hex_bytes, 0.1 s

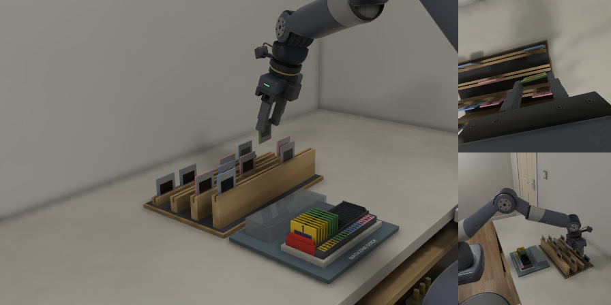R 80 329 1136, -25 95 19, 60 0 80, 49. Base. Camera 458, -1 33 94, 100 3 0

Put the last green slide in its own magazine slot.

7A277875984A7FF73D960800800800
